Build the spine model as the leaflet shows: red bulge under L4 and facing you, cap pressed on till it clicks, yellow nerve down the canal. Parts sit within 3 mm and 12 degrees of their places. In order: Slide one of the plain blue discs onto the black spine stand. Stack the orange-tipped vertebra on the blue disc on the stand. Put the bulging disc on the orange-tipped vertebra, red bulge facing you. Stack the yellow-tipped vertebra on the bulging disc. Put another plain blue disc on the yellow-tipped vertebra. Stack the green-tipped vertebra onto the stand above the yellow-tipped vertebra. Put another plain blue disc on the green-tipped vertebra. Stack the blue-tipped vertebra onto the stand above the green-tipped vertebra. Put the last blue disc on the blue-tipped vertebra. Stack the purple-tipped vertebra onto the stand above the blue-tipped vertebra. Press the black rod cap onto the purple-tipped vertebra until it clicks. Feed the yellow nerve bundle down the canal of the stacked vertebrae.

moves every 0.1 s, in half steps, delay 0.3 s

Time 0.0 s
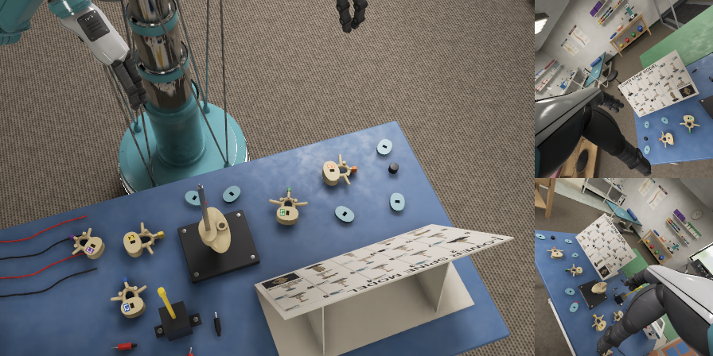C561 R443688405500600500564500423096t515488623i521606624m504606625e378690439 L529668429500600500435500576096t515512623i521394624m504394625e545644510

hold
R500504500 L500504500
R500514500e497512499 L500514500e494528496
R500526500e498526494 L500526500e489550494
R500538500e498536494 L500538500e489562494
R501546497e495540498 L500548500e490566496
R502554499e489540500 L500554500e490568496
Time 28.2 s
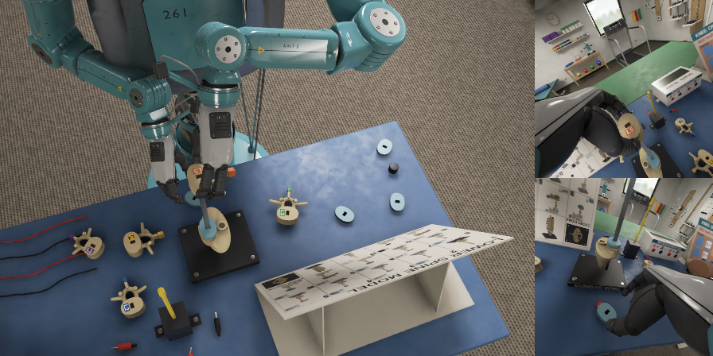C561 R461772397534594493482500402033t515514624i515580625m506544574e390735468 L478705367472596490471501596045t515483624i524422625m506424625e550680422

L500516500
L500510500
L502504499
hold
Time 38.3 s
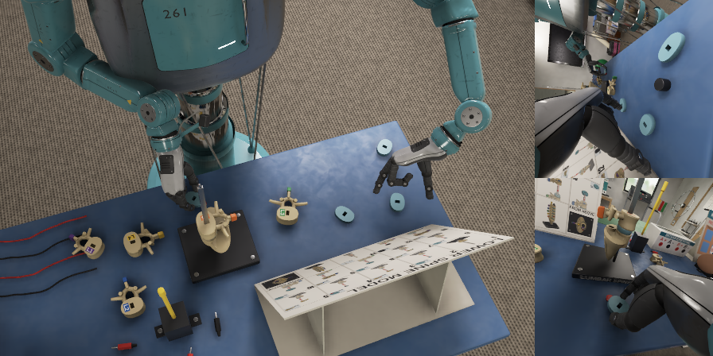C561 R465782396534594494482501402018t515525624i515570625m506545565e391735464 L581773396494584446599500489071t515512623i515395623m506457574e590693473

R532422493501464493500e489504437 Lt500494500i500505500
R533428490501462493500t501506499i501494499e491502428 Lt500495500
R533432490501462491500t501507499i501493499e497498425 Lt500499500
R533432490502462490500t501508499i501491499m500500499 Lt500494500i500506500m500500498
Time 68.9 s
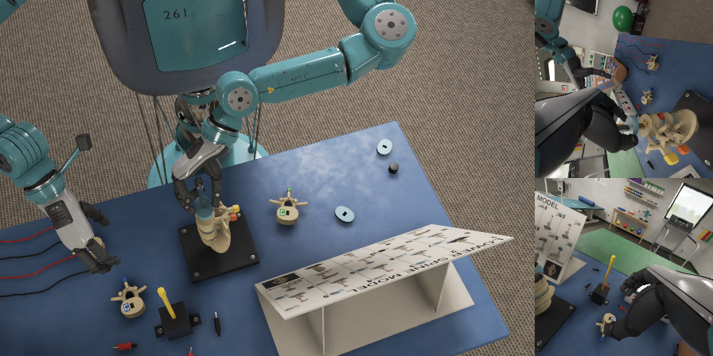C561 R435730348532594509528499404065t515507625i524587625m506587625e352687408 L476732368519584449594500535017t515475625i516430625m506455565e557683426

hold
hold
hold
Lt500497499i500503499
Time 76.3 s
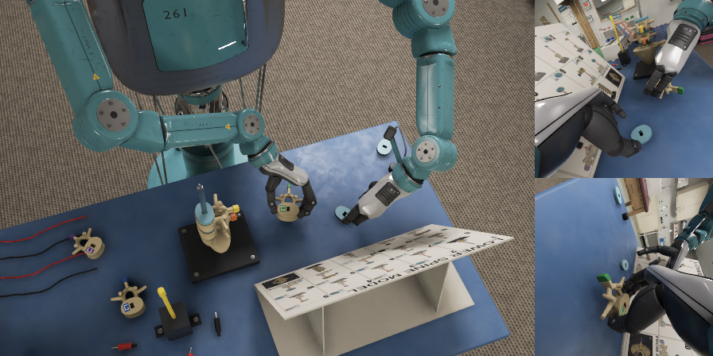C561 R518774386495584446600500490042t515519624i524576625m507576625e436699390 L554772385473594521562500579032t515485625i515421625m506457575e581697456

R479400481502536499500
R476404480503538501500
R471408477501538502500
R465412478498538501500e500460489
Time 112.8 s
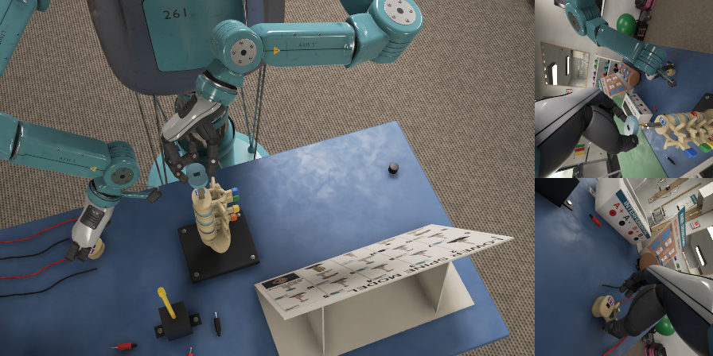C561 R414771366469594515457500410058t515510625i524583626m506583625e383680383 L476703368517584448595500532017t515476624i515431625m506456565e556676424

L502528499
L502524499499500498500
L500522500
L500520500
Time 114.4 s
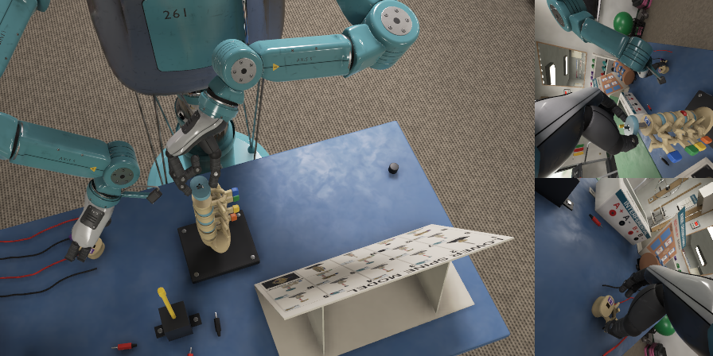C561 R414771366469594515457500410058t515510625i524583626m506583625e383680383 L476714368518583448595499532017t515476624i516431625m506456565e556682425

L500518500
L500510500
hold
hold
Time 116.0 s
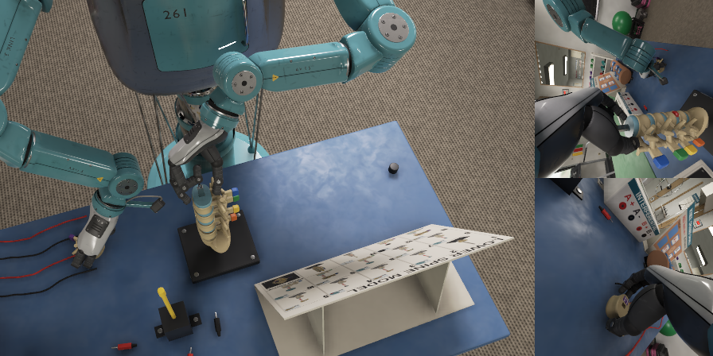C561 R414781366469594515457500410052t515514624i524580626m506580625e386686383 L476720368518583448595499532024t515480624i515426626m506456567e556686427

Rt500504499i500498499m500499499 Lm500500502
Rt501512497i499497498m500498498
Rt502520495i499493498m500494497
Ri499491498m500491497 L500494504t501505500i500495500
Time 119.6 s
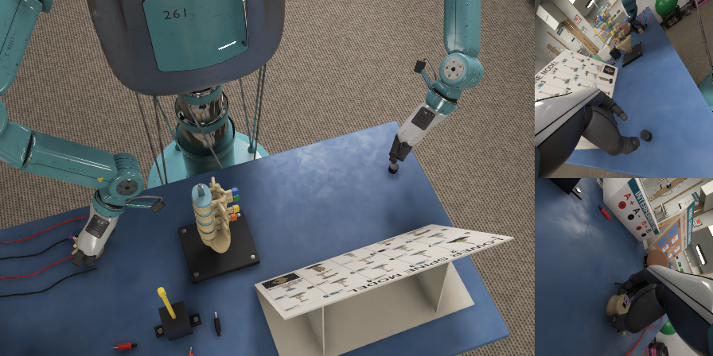C561 R415781366469594515456500410036t515522624i524572625m506573625e386686383 L582766418497600497567504575023t515480624i515427626m507457574e596681495

R500490500
R500474500e484492503
R504456498500492500500e474484505
R507440497500482500500
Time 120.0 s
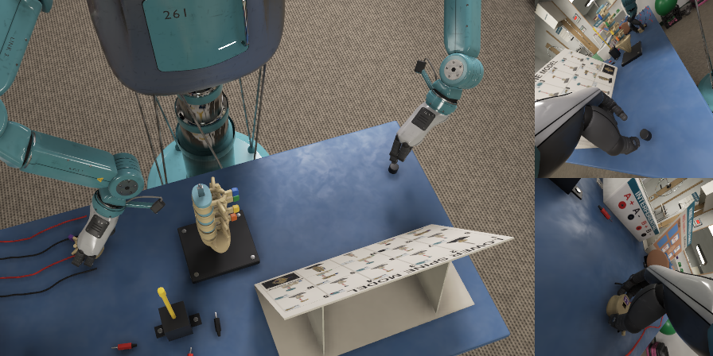C561 R415780366469594515456500410036t515522624i524572625m506573625e386686383 L582766418498600498567503575023t515480624i515427626m507457574e596681495

R513436495500472500500
R517444495500464500500
R517454495500462500500
R517460495500462500500
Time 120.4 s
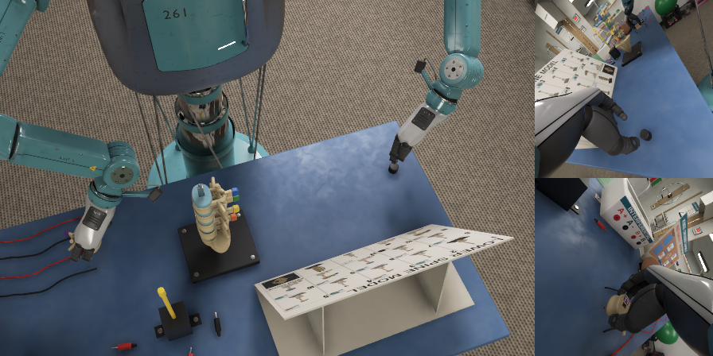C561 R415772365469594513462500408036t515522624i524572625m506573625e382682384 L582766418498600498567503575023t515480624i515427626m507457574e596681495

R517462495500462500500e473480509
R517462495500462500500e471482512
R517462493500462500500
R517462493500462500500
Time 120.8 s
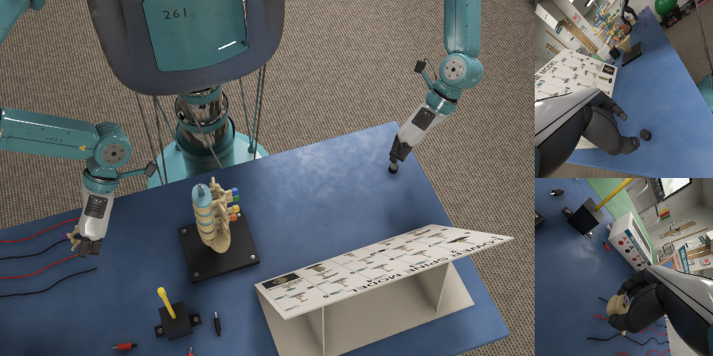C561 R419760363466594502492500400036t515522624i524572625m506573625e377675384 L582766418498600498567503575023t515480624i515427626m507457574e596681495

R517462495502462499500
R517462495500462500500e465484519
R517462493500462500500e464486522
R517462493500462500500e467480520
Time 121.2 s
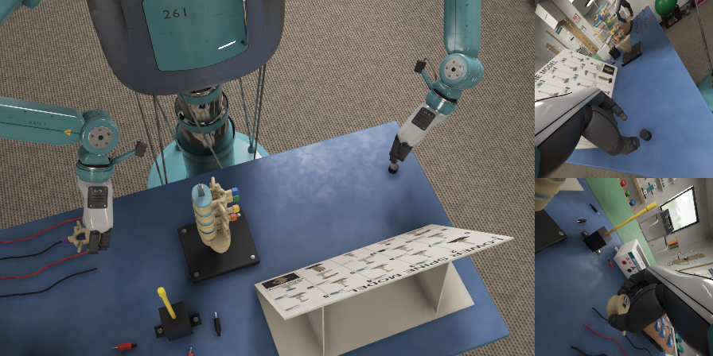C561 R423752362467594493521500402036t515522624i524572625m506573625e371671387 L582766418498600498567503575023t515480624i515427626m507457574e596681495

R517460495500462500500e472480521
R517462495500462500500e470480521
R517462493502462499500e474480522
R515462494502462499500e473476522
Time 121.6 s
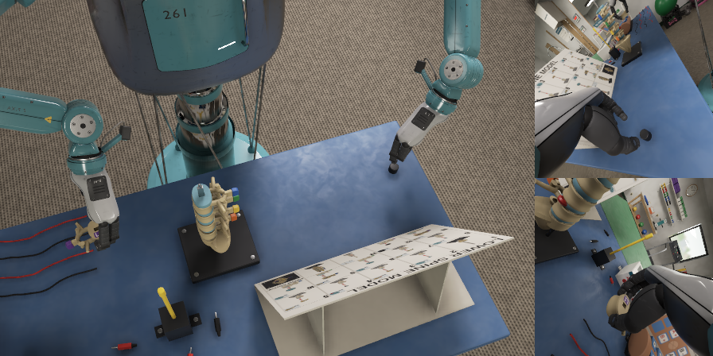C561 R427743360470594483548500412036t515522624i524572625m506573625e364667391 L582766418498600498567503575023t515480624i515427626m507457574e596681495

R515462494500462500500
R517462493500462500500
R517460493499462498500
R514462492499462498500
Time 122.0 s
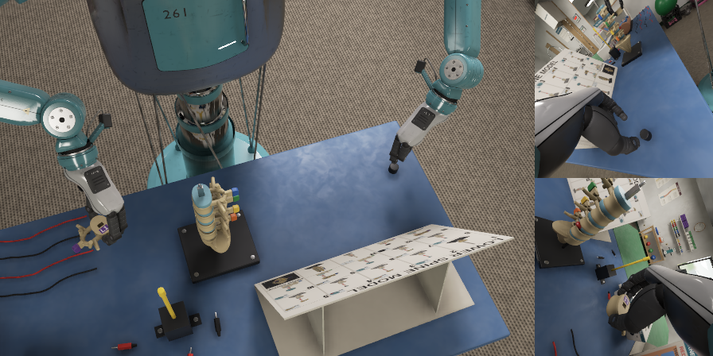C561 R431735359476594476571500430036t515522624i524572625m506573625e358662396 L582766418498600498567503575023t515480624i515427626m507457574e596681495

R514462492500460500500e488490514
R517462493500460500500e490492508
R517462493500462500500e497488508
R514462492500462500500e502482504
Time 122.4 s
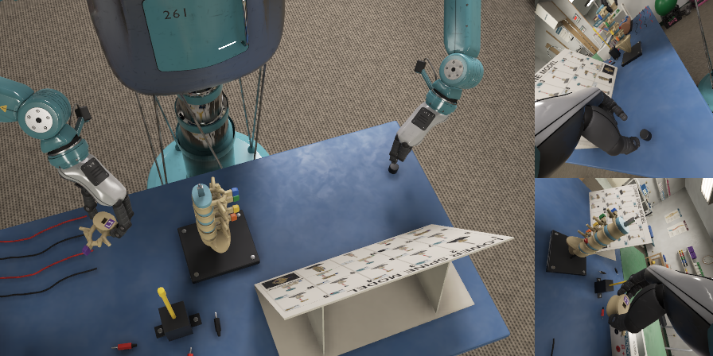C561 R434727357484594470588500453036t515522624i524572625m506573625e354658400 L582766418498600498567503575023t515480624i515427626m507457574e596681495

R514462492500462500500e504478500
R517464493500462500500
R517464493500460500500
R517464493500460500500
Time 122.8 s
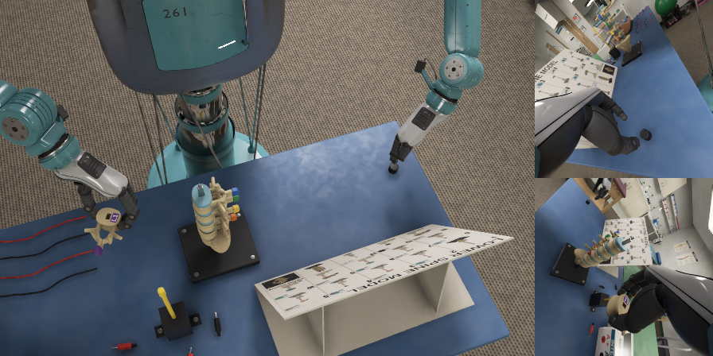C561 R438718355493594466598500480036t515522624i524572625m506573625e353656401 L582766418498600498567503575023t515480624i515427626m507457574e596681495

R516468497500462500500
R519472499500462500500
R520474500500460500500
R520476500500460500500
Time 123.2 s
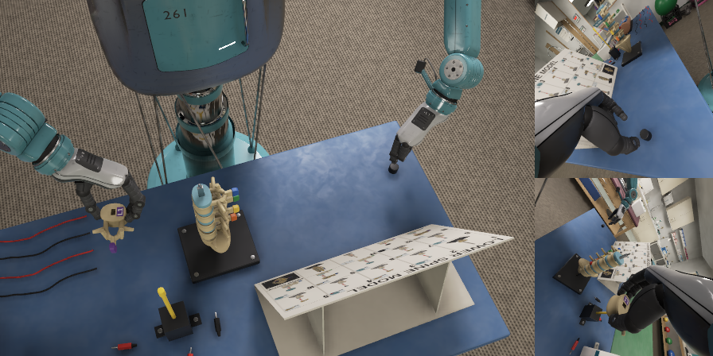C561 R441711354502594466600500505036t515522624i524572625m506573625e355652400 L582766418498600498567503575023t515480624i515427626m507457574e596681495

R520480502500462500500
R521482504500462500500
R521484504500460500500
R522486506500460500500e532492478
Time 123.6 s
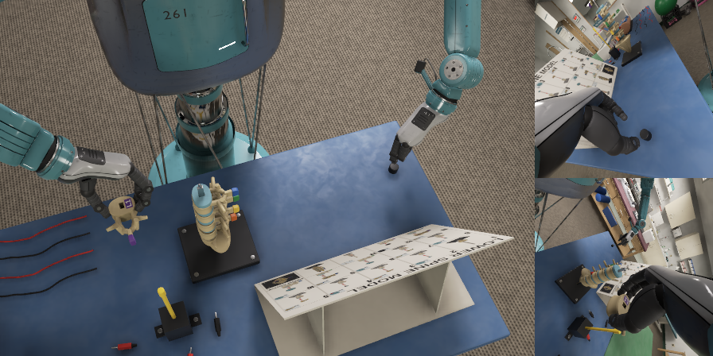C561 R447705354513594468593500537036t515522624i524572625m506573625e359652396 L582766418498600498567503575023t515480624i515427626m507457574e596681495

R523490508500462500500
R524490510500462500500
R524494511500462500500
R526496511500462500500
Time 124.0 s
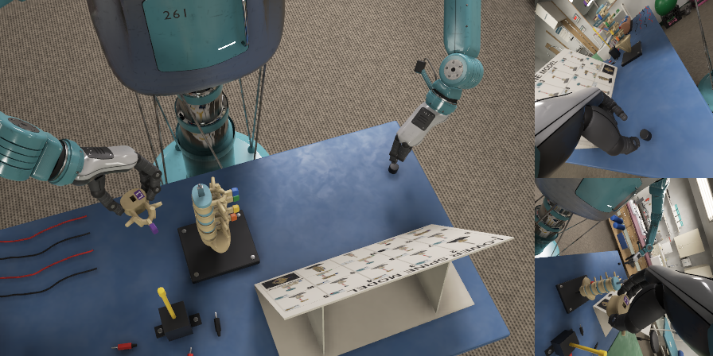C561 R451702355521594473580500560036t515522624i524572625m506573625e365652391 L582766418498600498567503575023t515480624i515427626m507457574e596681495

R527496513500462500500
R527496513500462500500
R524496511498462501500t501520495m501490497e549494482
R524496511500462500500e551492481
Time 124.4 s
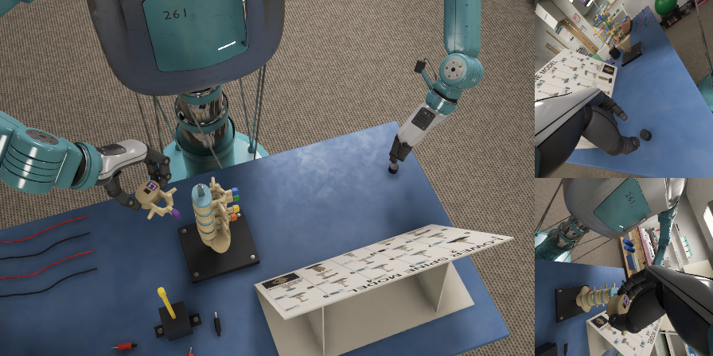C561 R457700358529594481557499582036t515522624i524572625m506573625e374652386 L582766418498600498567503575023t515480624i515427626m507457574e596681495

R527496513500462500500
R527496513500462500500
R526496511498462501500
R526496511498462501500
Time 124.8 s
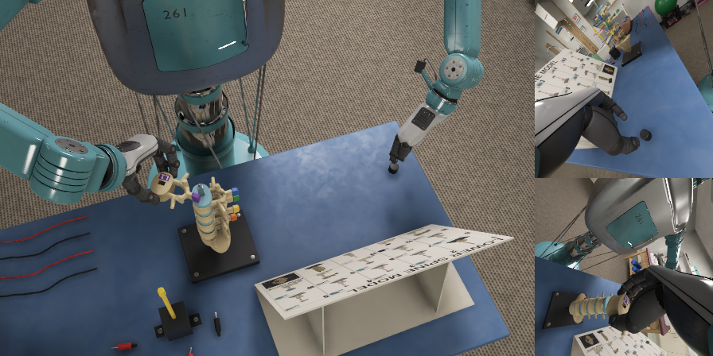C561 R462700360532594488534500594036t515522624i524572625m506573625e384651381 L582766418498600498567503575023t515480624i515427626m507457574e596681495

R527496513500462500500
R527496513500462500500e560498492
R522496510500472500500e548496495
R510498504e522494500
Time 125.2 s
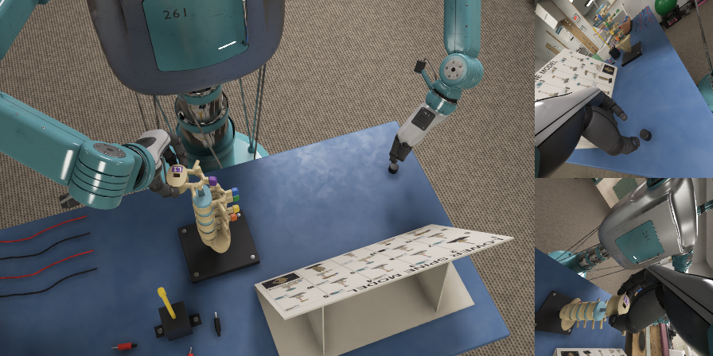C561 R468699363534594498506500600036t515522624i524572625m507573625e396652378 L582766418498600498567503575023t515480624i515427626m507457574e596681495

R503500501500498500500
hold
hold
hold
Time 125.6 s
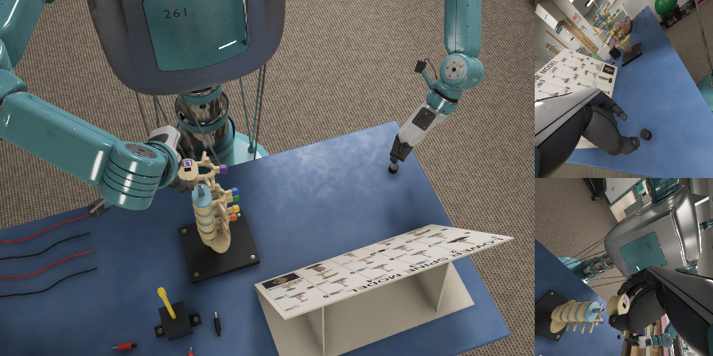C561 R472698365534594505486500599036t515522624i524572625m507573625e405651377 L582766418498600498567503575023t515480624i515427626m507457574e596681495

R509496505500484500500
R516496508500472500500
R520498507500474500500
R515500505500484500500
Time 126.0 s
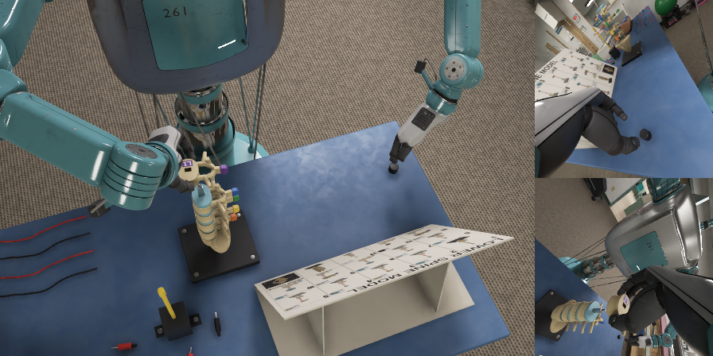C561 R473698366534594505485500599036t515522624i524572625m507573625e405651377 L582766418498600498567503575023t515480624i515427626m507457574e596681495

R505500502498492501500
hold
hold
hold
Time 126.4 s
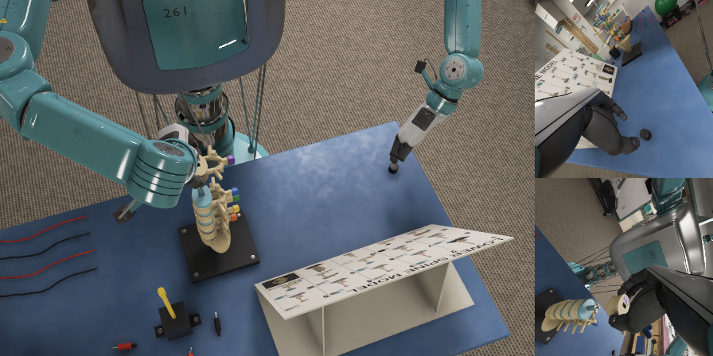C561 R476698367533594511469500595036t515522624i524572625m507573625e413652377 L582766418498600498567503575023t515480624i515427626m507457574e596681495

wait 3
R500512500500502500500t503520495
R499526498
R498532496500504500500
R500532496499504498500
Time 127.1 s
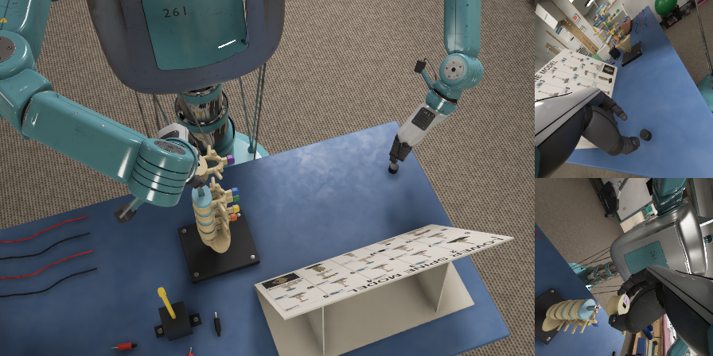C561 R476698367532594511468500595036t515522624i524572625m507573625e414652377 L582766418498600498567503575023t515480624i515427626m507457574e596681495

R500528500
R500522500500502500500e497504499
R500518500
R500516500
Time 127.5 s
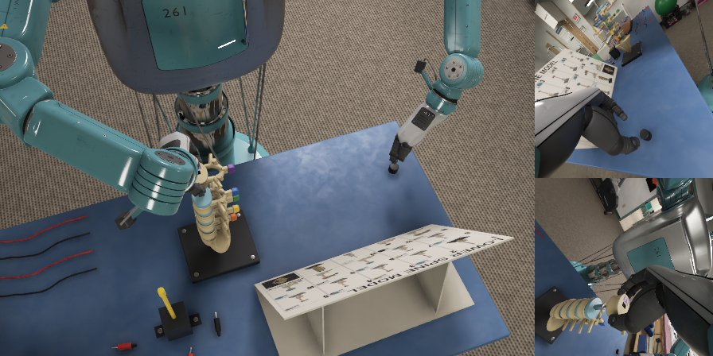C561 R476704367533594510471501596036t516522624i524572625m507573625e413655377 L582766418498600498567503575023t515480624i515427626m507457574e596681495

R500514500
R500516500
hold
hold
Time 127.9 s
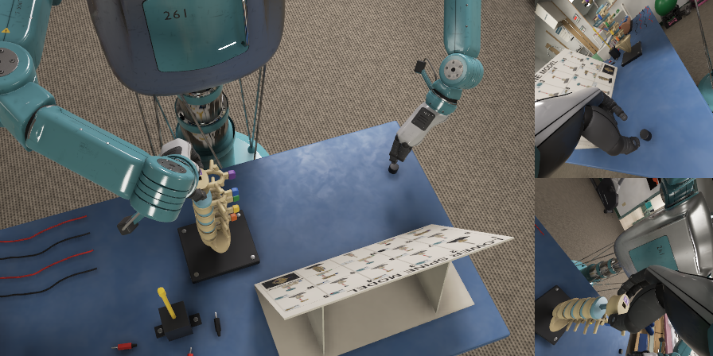C561 R476708367533594509471500596036t516522624i524572625m507573625e412656376 L582766418498600498567503575023t515480624i515427626m507457574e596681495

hold
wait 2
R500514500500498500500
R500526500500494500500
R500528500
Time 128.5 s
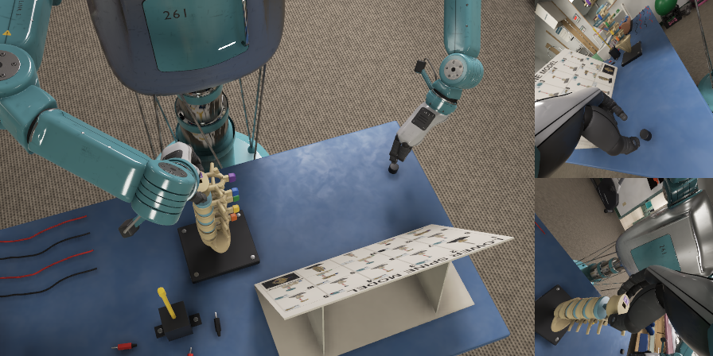C561 R476710367533594509472501596036t516522624i524572625m507573625e412658376 L582766418498600498567503575023t515480624i515427626m507457574e596681495

R500520500
R500512500
hold
hold
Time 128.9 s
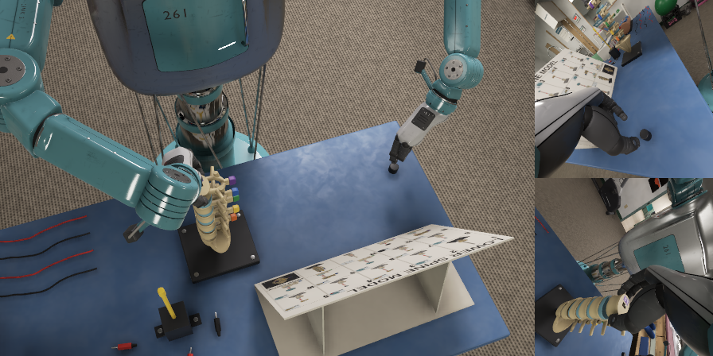C561 R476714367533594510469500595036t516522624i524572625m507573625e413660376 L582766418498600498567503575023t515480624i515427626m507457574e596681495

Rt501521494i499490498
Rt500516496i499493499m500493498 L500502500t500498500i500503500
Rt500505499i500498499m500497499 L499514498t500497500i500504500
Rt500499500i500501500m500501500 L497528499t500492499i500509498m500500498
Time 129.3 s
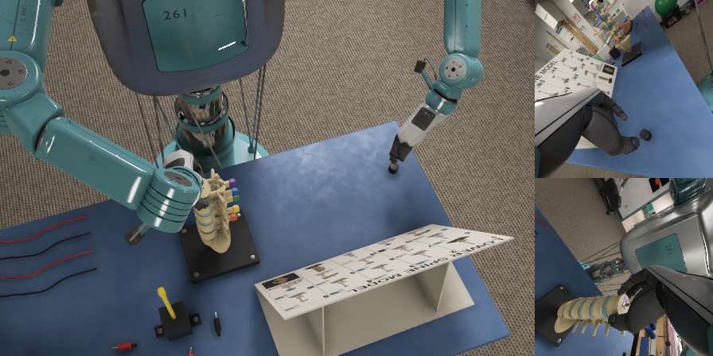C561 R476716367533594510469501595036t516522624i524572625m507573625e413661376 L582766418498600498567503575023t515480624i515427626m507457574e596681495

Rt501499500m500501500 L497540497t500499500i500502500m499500500
Rt501499500i500502500m500502500 L497548497i500498500m500500501e493524479
Rt500498500i500502500m500502500 L497544497t500502501m500500501
Rt500495500i499505500m500504500 L499534498t500501500
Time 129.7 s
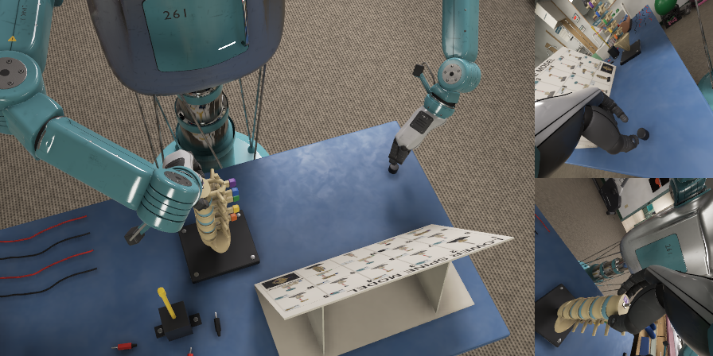C561 R476716367533594510469501595039t515520624i524574625m507574625e413661376 L581770418497600498567503575015t515475624i515433625m507457573e596683494

Ri499504500 L498528501
R498498501t500497500i500502500m500502500 L499524498t500496500i500502500
R495486498t499495500i500505500m500505500 L499514498t500491500i500508500
R490470496500502500500 L500504500t500488500i500511500
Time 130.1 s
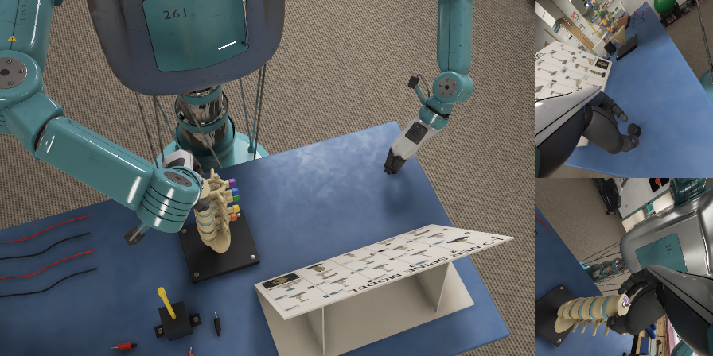C561 R476716367533594510469501595046t516516624i524578625m507578625e413661376 L581779418497600498567503575019t515477624i516430625m506457574e594688490

R481452491500506500500e479468502 Lt500498500i500504500
R474444485499512503500t500505500i500496500m500497500 Lt500496498i500504498m500500499
R477460477500522504500t500506500i500490500m500490500 Lt501490496i502510496m500500497
R483484475500532506500t500506500i500489500m500489500 Lt501484495i502513495
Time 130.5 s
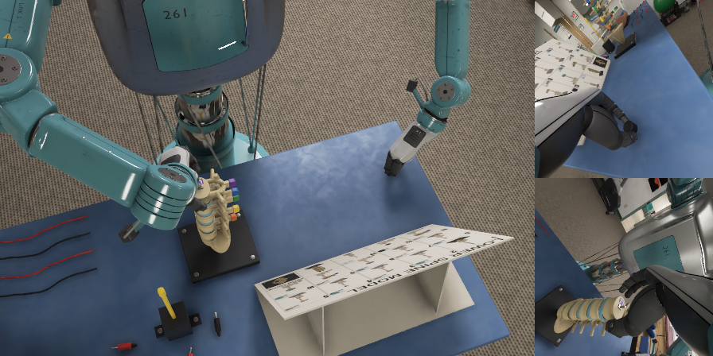C561 R474712366533594510470501595056t515511624i524583625m507582625e412659376 L581782417498600498567503575008t515469625i515436626m506457574e593690489

R488500471501536508500t500504500i500495500m500495500 Lt501486496m500500497
R488504472501536508500t500504500i500497500m500497500 Lm500500497
R488508472500536506500t500504500 Lm500500497
R491508473500536506500t500499500i500500501m500499500 Lt501492498i501507498m500500497
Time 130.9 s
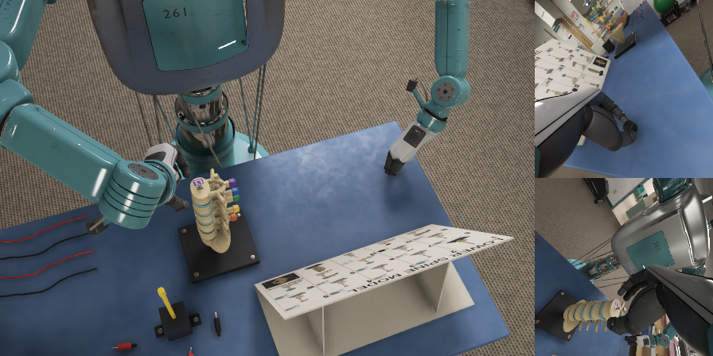C561 R470705361531595503488500599041t515517624i524573625m507573625e407654377 L581782417498600498567503575006t515468623i516437624m506457572e593690489

R490508472501536508500t500504499i500497499m500497499e487496501 Lt500496499i500503499m500500497
R490508472503538507500t500502500i500499500m499500500e486494502 Lm500500497
R492508471502538506500t500504500i500498500m500499500 Lm500500497
R492508471502536506500t500501500i500501500m500501500 Li501505499m500499498
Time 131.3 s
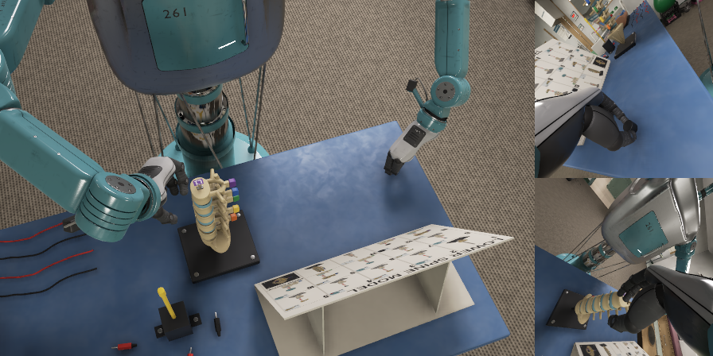C561 R468706355526596497512499599037t515520624i524572626m507571625e403655377 L581782417498600498567503575006t515468624i516437624m507456568e593690489

R490510472502536506500i500501500m500501500
R493510473505536507500t500499500
R495510472505536507500
R494510470504536505500
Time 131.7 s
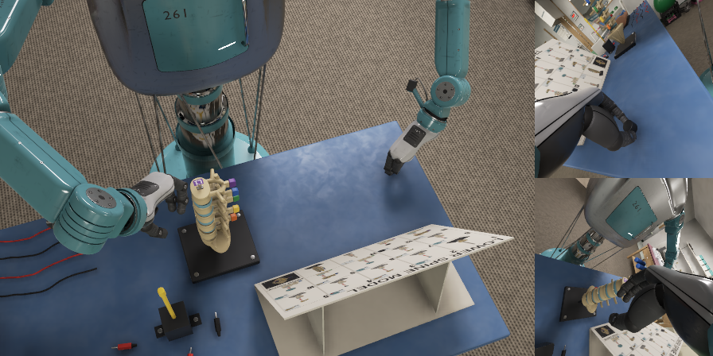C561 R465708349520598493539499592032t515523624i524570625m507570625e400655377 L581782417498600498567503575007t515468624i515436624m507456565e593690490

R494510470504536505500e496500500
R494510470504536505500e494496502
R497512471506536504500
R496512469506536504500
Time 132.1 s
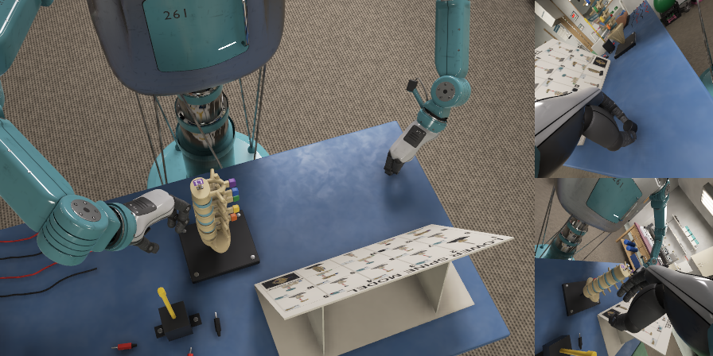C561 R463710342513599492565498576034t515522624i524571625m506571625e399656377 L581782417498600498567503575008t515468624i516436625m507455564e593690490

R496512469506536504500e496514500
R496512469506536504500
R498512470507536501500
R500512470507536501500
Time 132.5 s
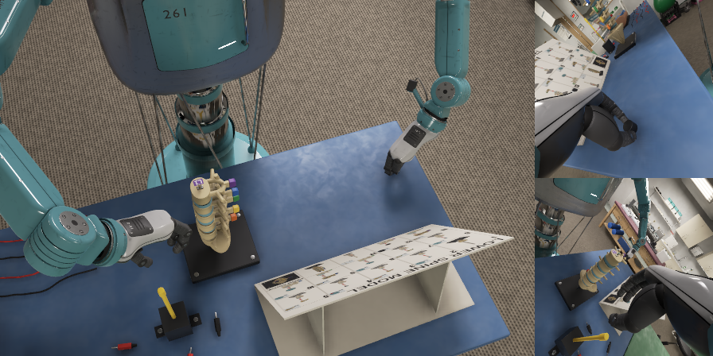C561 R462713335507600494583497555034t515522624i524571625m506571625e398657377 L581782417498600498567503575008t515468624i516436625m507455564e593690489

R499514472507534501500
R498512475505532502500
R498508479504524500500
R498506486502516499500
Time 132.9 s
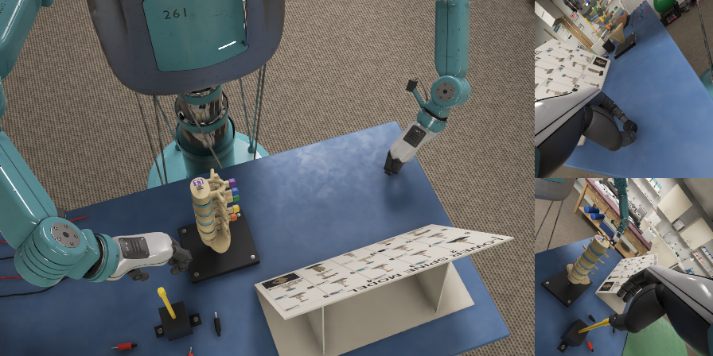C561 R462716329505600498595496531034t515522624i524571625m506571625e398660377 L581782417498600498567503575008t515468624i516436625m507455564e593690489

hold
R499500498500502500500
R500500500
hold
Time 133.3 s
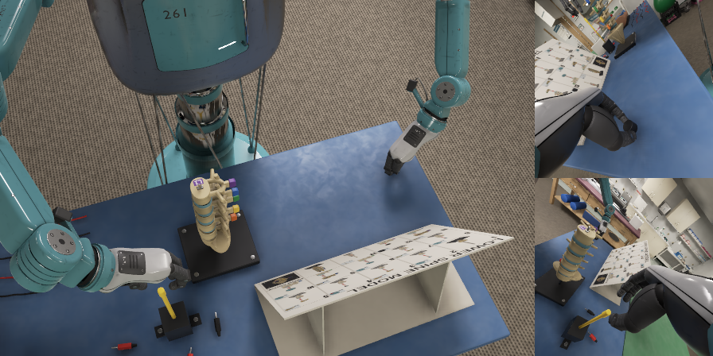C561 R461717325504600500599496515034t515522624i524571625m506571625e398661377 L581782417498600498567503575008t515468624i516436625m507455564e593690489

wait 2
Rt500499501i500502501m500499500
Rt500492502i499511502m499492496
Rt500481502i497522502m499478479
Rt500472499i495524499m500474459
Rt500477498i493519497m500483461
Rt500484497i494512496
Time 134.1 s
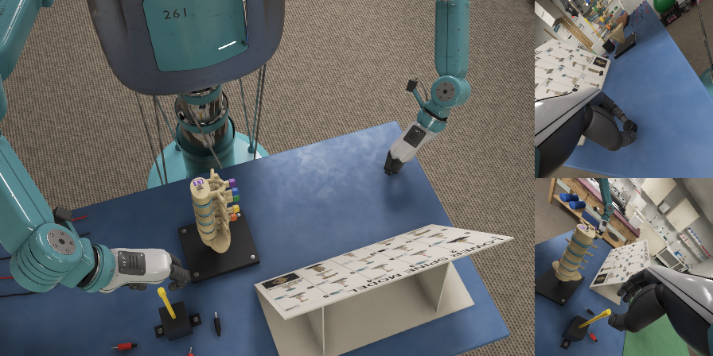C561 R461717325504600500599496515037t515520625i524575627m506569624e398661377 L581782417498600498567503575008t515468624i516436625m507455564e593690489

Rm501500489
hold
Rm500500497
hold
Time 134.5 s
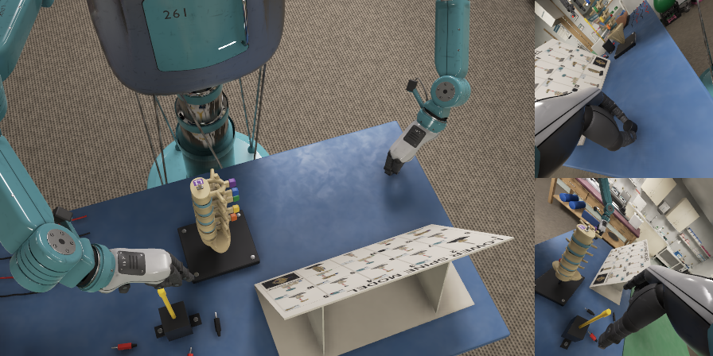C561 R461717325504600500599496515065t515491624i516600626m506543580e398661377 L581782417498600498567503575008t515468624i516436625m507455564e593690489

Rm500500499
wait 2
Rt500510501i500494501 L500484500
Rt500515501i500488501 L497464497500498500500
Rt500514501i500488501 L485440489500492500500
